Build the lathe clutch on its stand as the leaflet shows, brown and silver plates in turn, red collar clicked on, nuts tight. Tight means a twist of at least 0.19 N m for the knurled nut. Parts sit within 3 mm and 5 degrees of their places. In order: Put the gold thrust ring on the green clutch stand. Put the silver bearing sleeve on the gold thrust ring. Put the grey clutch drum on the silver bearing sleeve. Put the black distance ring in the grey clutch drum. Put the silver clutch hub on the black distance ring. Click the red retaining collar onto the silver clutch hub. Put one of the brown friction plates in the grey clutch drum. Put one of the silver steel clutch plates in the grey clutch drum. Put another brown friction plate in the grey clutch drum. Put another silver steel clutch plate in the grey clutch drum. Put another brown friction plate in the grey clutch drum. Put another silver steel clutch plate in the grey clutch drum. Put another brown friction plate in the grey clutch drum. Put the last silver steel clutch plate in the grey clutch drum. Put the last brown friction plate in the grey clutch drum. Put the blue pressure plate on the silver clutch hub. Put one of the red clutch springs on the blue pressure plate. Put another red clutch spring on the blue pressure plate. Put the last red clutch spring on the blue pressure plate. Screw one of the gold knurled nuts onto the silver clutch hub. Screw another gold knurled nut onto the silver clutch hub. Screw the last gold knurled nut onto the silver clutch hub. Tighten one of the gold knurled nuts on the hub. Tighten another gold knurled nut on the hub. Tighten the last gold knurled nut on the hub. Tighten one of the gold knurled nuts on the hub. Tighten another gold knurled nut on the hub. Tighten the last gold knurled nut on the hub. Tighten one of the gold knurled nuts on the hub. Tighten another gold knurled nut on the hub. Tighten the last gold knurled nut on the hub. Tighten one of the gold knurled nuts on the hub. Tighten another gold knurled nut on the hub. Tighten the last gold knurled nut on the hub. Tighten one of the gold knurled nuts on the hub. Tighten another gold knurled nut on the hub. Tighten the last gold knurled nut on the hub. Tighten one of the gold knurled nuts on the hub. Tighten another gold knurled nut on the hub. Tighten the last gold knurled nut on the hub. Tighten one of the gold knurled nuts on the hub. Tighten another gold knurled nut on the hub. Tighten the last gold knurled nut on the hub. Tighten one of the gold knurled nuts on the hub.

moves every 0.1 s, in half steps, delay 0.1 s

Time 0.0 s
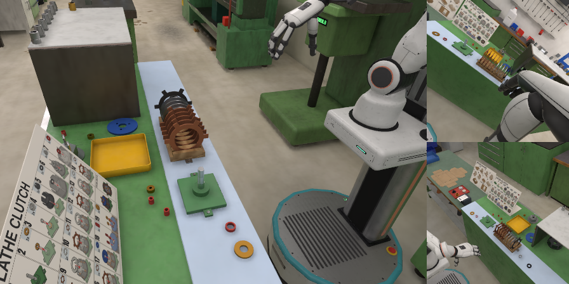C536 R581595530500600500405499470136t521485675i530648677m506649678r482650673l460647646e666509461

hold
Ri499500500m500497500
Ri497500500m500473498r500485502l500497502
Ri494500500m501438479r501441491l502469509
Ri493500499m502424446r502417458l509424494
Rm503447440r503432425l510415454
Rm502479458r502470436l506448436
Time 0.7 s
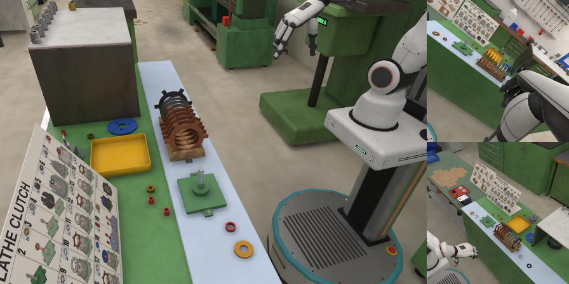C536 R581595530500600500405500470109t521484675i524647677m507583653r483587660l464607654e666509461

Rm501496485l501487452
Rm500498491r501500492l500500482
Ri500501500m500499494r501500497l501501492
R500488500t500506501i500496500m500500495
R500468500t500511501i500490500
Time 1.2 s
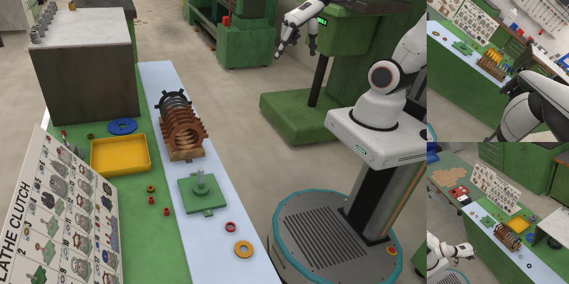C536 R581595530500600500405499470097t521484675i522643678m509561607r486557595l469554588e666509461

R501436502497498499500t500514501i500488500
R499406503497498497500t500513500i500489500
R499384503497498497500t500512500i500488500
R500374500t500512500i500488500
R498368501t500513500i500489500
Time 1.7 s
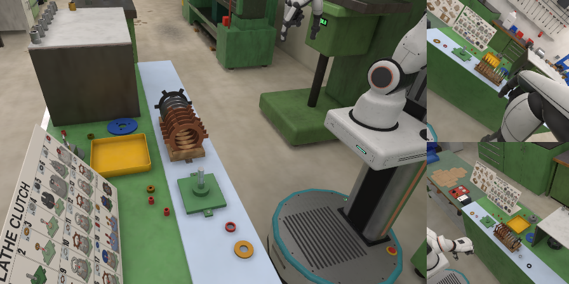C536 R581575530500600499405500469069t522504677i522626678m509562605r486557594l470555585e667509460

R498370501t500512500i500488494
R498370501499500498500t500509498i500488487
R496378501500502500500t500509493i501489481
R496404501500502500500t500510485i500497491
R498434501500502500500t500508485i500498494
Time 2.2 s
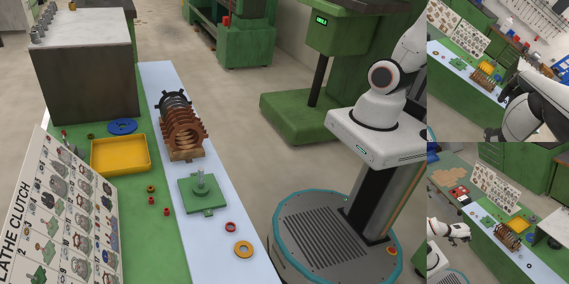C536 R581539530500600500405500469040t522522674i522604664m509562605r486557594l470555585e664508464

R497462499t500503491
Rt501504494i500502508
Rt501507495i499507519m500500497r500501497l500501497
R500500500t500501497i500500499m500499500r499500500l500501500
Rt500500503i501493493m500499500l501500500
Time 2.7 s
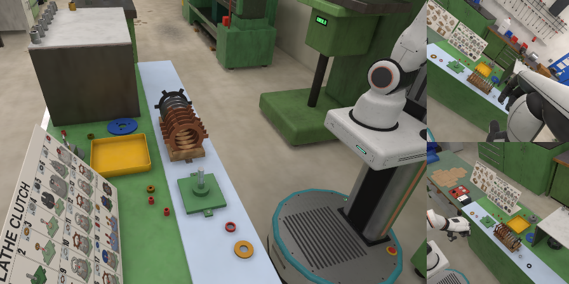C536 R581530530500600500405500470031t523533657i522607671m509562605r486557593l470555584e663507467

Rt500507502i502484488m500500498r500500498l501500498
Rt501518497i503480492m500500495r500500496l501500496
R498502501t502518494i503483493r500500496
R500510500t502511492i502491490m500500495r500500496l501501496e500512500
R500522500t500485501i498515499m500500503r500500503l500500503e500524500
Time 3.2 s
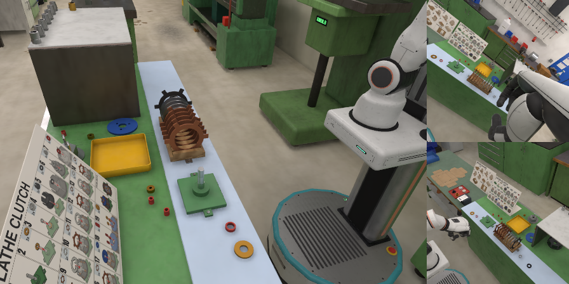C536 R581530530500600500405500470003t523548655i525585657m509561600r486557589l470556581e662507467

R500532500t499480504i497520503m500500503r500501505l500499504e500536500
R500540500e502540499
R499550498m500501504r500500502l500500502e503542497
R499552498e502542495
R500546500e501542497
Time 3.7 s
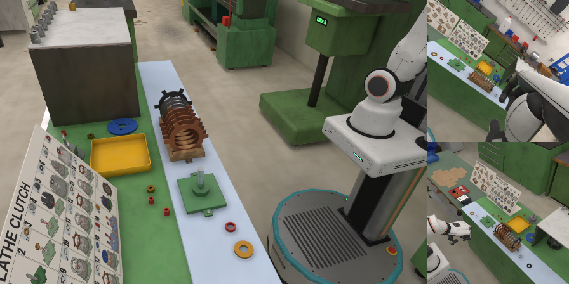C536 R581540530500600500405500470028t523532656i523602658m509561603r486557593l470555584e663516466

R500540500e500540500
R500540500e500540500
R500538500e500540500
R500536500e500540500
R500538500e500540500
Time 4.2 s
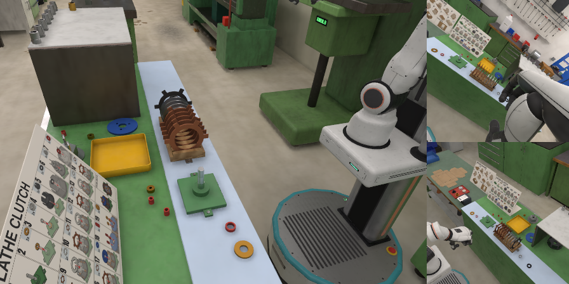C536 R581552530500600500405500470029t523532657i523602658m509562605r486557594l469556585e663528466

R498538501e500540500
R498540501e500542500
R500540500e500540500
R500540500e501540497
R500538500e502540499
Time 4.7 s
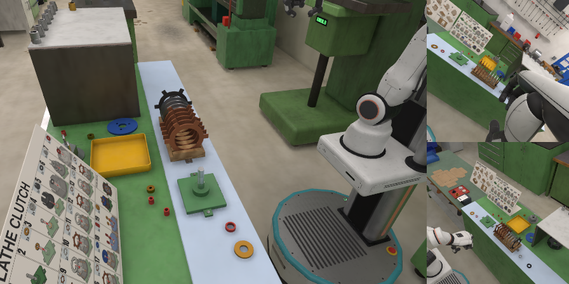C536 R581563530500600500405500470029t523532657i523602658m509562605r486557594l469556585e663539466

R499538498e500540500
R500540500e500542500
R500542500e500542500
R500538500e500540500
R500532500e499540503
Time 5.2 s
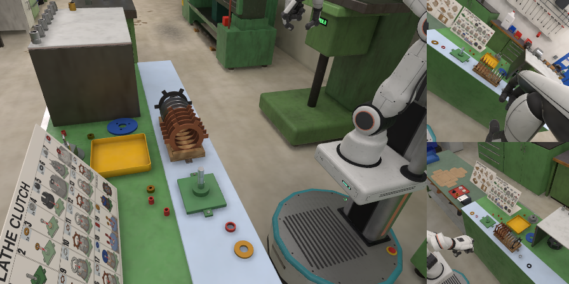C536 R581574530500600500405500470029t523532657i523602658m509562605r486557594l469556585e663550466

R500520500e497532503
R499510498e499518503
hold
R500500500
hold
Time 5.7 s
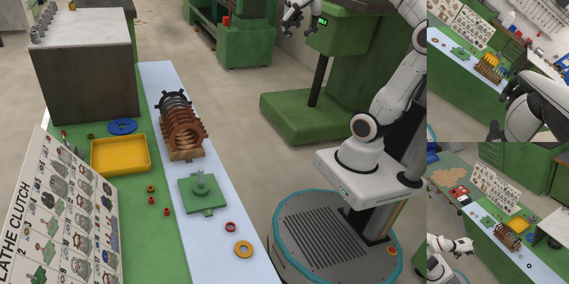C536 R581579530500600500405500470029t523532657i523602658m509562605r486557594l469556585e662557467

hold
hold
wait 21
B504496500
B512489500
B521481500
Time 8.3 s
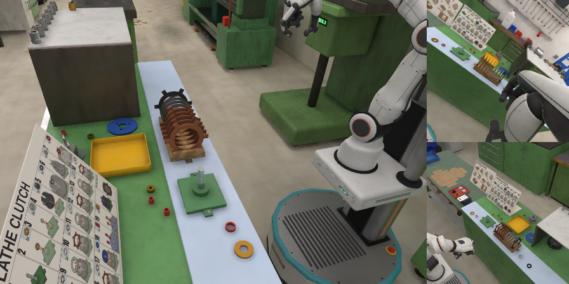C536 R580579530499600500405499470029t523532657i523602658m509562605r486557594l469556585e662557467

B529474500
B535468501
B541463501
B545459500
B547458500
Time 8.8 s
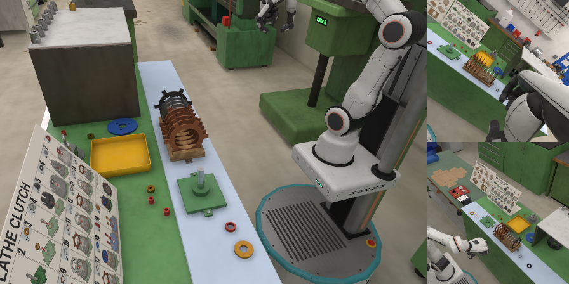C536 R557579541499600500405499470029t523532657i523602658m509562605r486557594l469556585e641557476

B546458501
B545459501
B541462500
B538465500
B532471500
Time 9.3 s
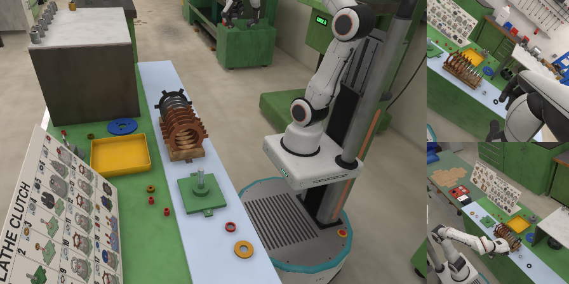C536 R526579555500600500405500470029t523532657i523602658m509562605r486557594l469556585e610557491

B523479500
B515486500
B507494500
hold
hold
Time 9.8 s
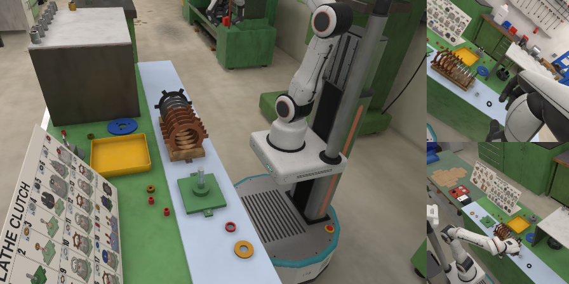C536 R514579560500600499405500470029t523532657i523602658m509562605r486557594l469556585e596557497

hold
hold
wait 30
R497506484499498496500
R492512465497494492500
R487522439494490489500
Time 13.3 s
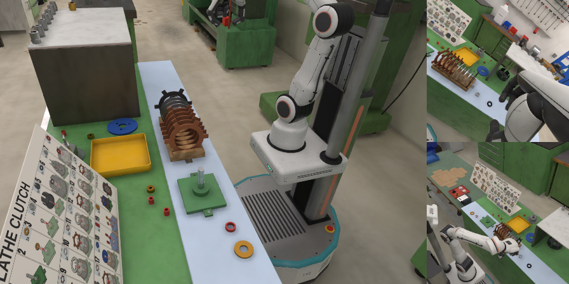C536 R515580559501600499405500469029t523532657i523602658m509562605r486557594l469556585e597557497

R482530417491486486500
R480538399490482482500
R480540388489478481500
R480542382490478482500
R483542383488480485500
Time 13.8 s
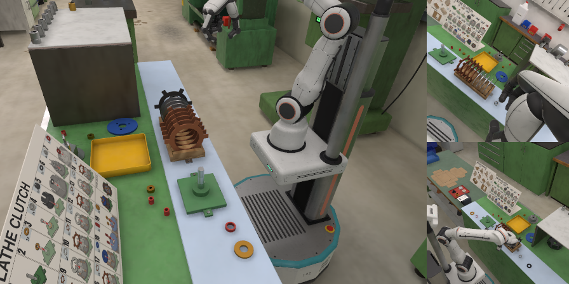C536 R511589535517598494412512455029t523532657i523602658m509562605r486557594l469556585e603557500

R488544379489480487500
R492542380490480489500
R496542379489482491500
R499544380490484495500
R503544380490486497500
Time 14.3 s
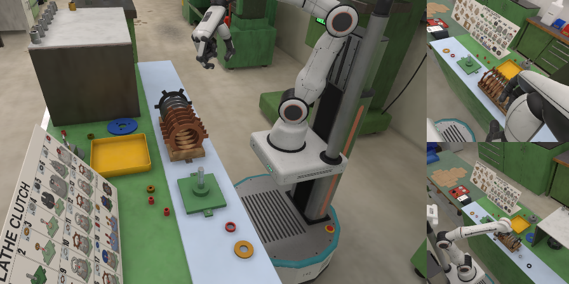C536 R509601502533594492425521438029t523532657i523602658m509562605r486557594l469556585e607557508

R506542382489486499500
R508542383490488501500
R513542383489490504500
R516542382488490508500
R519542383489492510500
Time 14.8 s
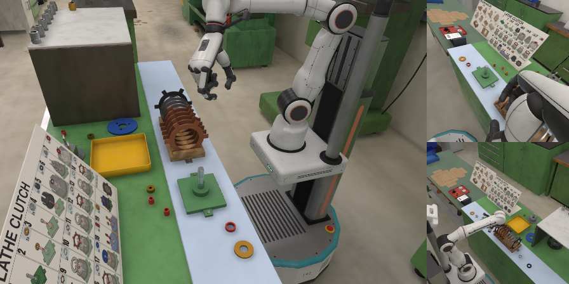C536 R511613469537593492435519426029t523531657i523602658m509562605r486557594l469556585e606557516

R521544385489492510500
R521544385489492510500
R521542385489492510500
R521544383488492508500
R519542383489492506500
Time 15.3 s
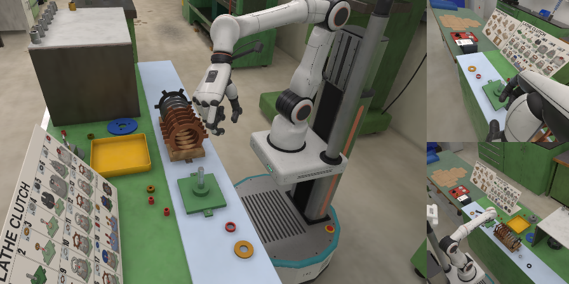C536 R516625436531594491443511419029t523531657i523602658m509562605r486557594l469556585e601556521

R515542385491490505500
R514544381491488505500
R514544381491488503500
R512542382492488501500
R510540382492488501500
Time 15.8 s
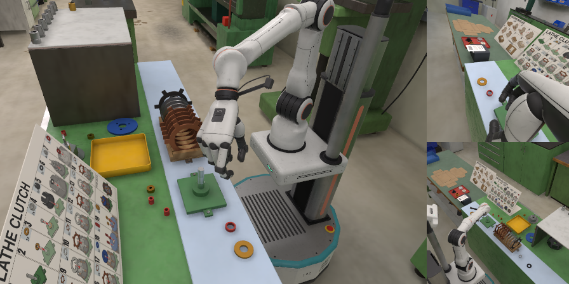C536 R520638403530595491453506412029t523531657i523602658m509562605r486557594l470556585e584555511

R510542382492486501500
R510544382492486501500
R508546389494488500500
R508544400494490500500
R505544424491492499500
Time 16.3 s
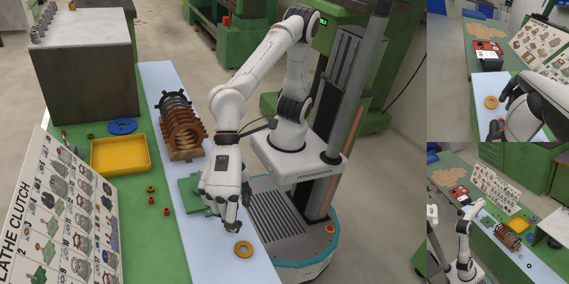C536 R523650371531595493466505406029t523531657i523602658m509562605r486557594l469556585e568560488

R502542451492496501500
R500530475494498500500
R499518492
R496508501
hold
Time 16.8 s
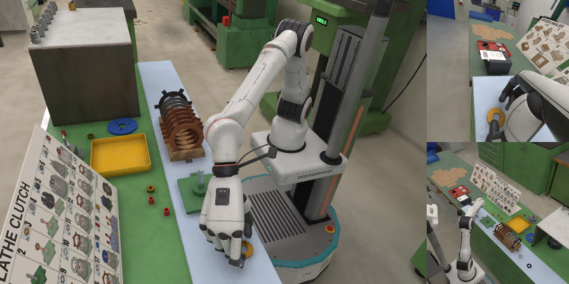C536 R525660358533594493472502404029t523531657i523602658m509562605r486557594l470556585e562566477

hold
hold
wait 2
R501496504
hold
hold
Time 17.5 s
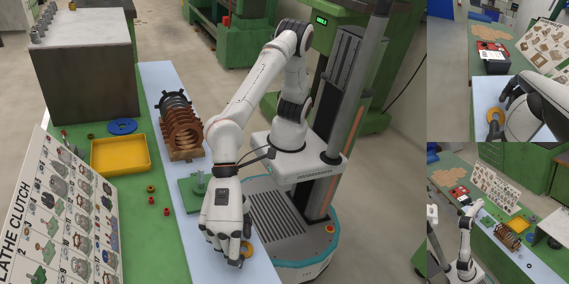C536 R524660359532594492471501404029t523531657i523602658m509562605r486557594l470556585e562565478

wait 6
R501498504
R502502506
R502506506
R502508506
R501508504
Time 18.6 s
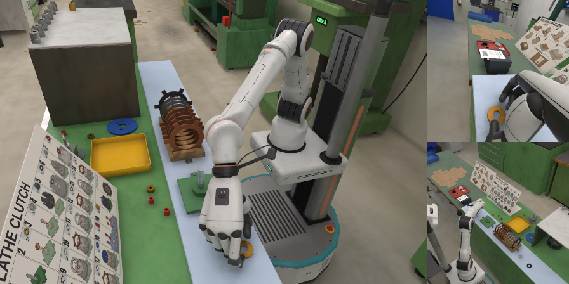C536 R524662359532594492471501404029t523531657i523602658m509562605r486557594l470556585e562565478

R501508502
R503508501
R503510501
R501508502
R501508502
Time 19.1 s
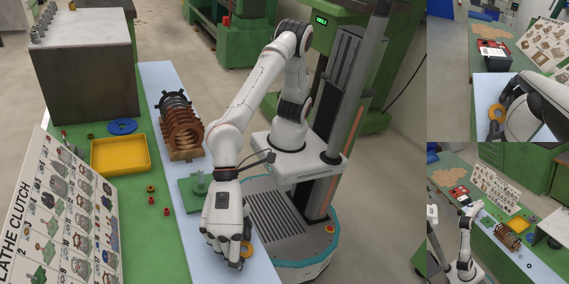C536 R525664359532594491471501404029t523531656i523602657m509562605r486557594l470556585e562566477

R501498504t499499500
Ri500501501
R501498502
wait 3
Rt501506498i500495499
hold
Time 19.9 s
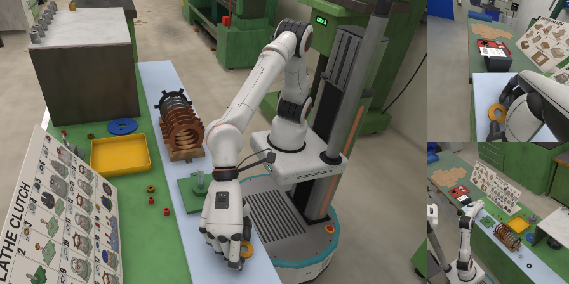C536 R525664359532594491471501404030t523530656i523602658m509562605r486557594l470556585e562566477

R501500502
Rt500497501i501495500
Ri500498500
Rt500504499i500497499m500500499r500500499l501500499
R501500504i500497498m500500496r500500496l501501496
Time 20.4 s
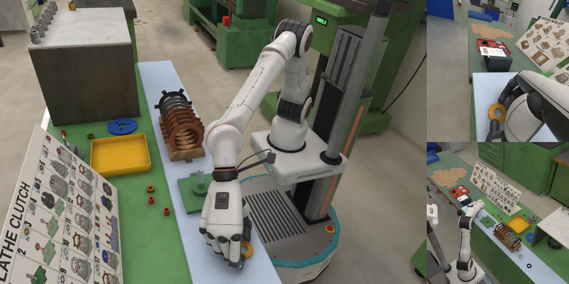C536 R525664359532594492471501404025t523532656i524596657m509562605r486557594l470556585e562566477

Rt501507498i501496498m500499495
R501502502m500500495r500500496l501500496
Rm500500495r500500496l500501497
Rt500507498i501495498m500500496r500500496l500501497
Ri501494498m500500496r500501496l500501497
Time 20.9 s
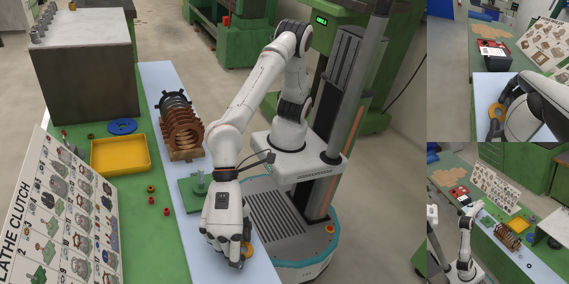C536 R524665359532594491471501404023t524535655i524596656m509562598r486557587l470557579e562566477

R501500502t500508498i501493498m500500496r500501496l500501497
Rm500501496l500501497
Rt500509498i501492498r499502498
Rt500510497i501491497
Rm500501499r499502499
R501498502t500511497i501490496r500502499
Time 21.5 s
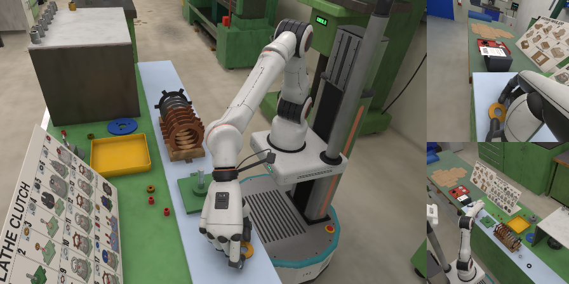C536 R525665359532594491471501404023t524535655i524596657m509563592r486559582l469558575e562566477

R501496502t500512497r500501498l500500499
R501488502t500511497m500500499r500501498l500501499
R501478502t500507498i501493498m500500498l500501498
R497464510500502500500t500506498i501495498r500501498
R491452522500504500500
R476440542500508500500t500507498i501493498
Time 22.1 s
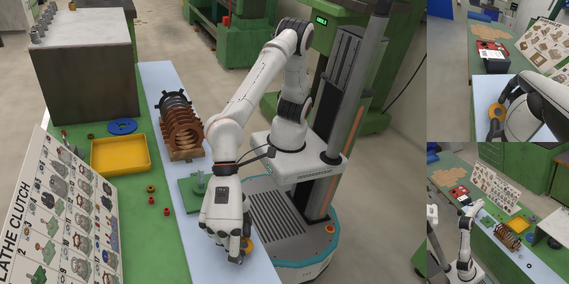C536 R524659361532594491470501405023t524535655i524596657m509564590r486561580l469559572e562565479

R465436563501512502500t500508497i501492497
R454434581500516500500t501510497
R448434594502520499500t501511496i502490496
R444438600502520499500t501512496i502489496
R440442603503520501500i502489495
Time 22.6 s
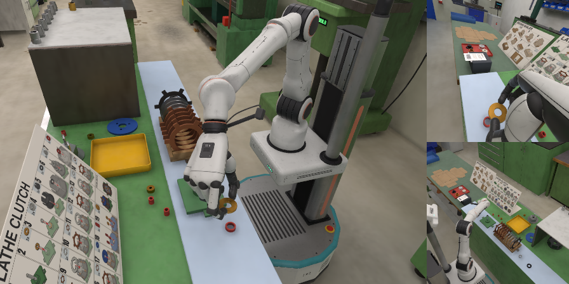C536 R512642381530594486456500410023t524535655i524596657m509564590r486561579l469559572e569558494

R442452601504520501500
R445464597504520499500
R454482581502516499500
R468500560502512499500
R482512534
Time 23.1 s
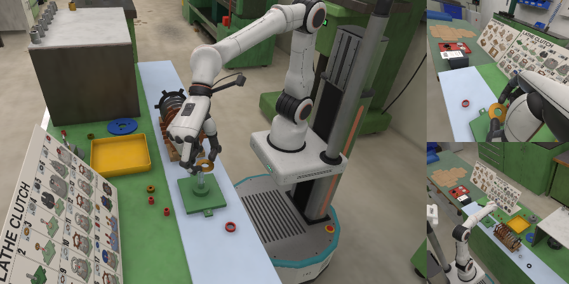C536 R498633405527594480440500420023t524535655i524596657m509564590r486561579l469559572e577555506

R493516515
R498512505503500501500
hold
hold
hold
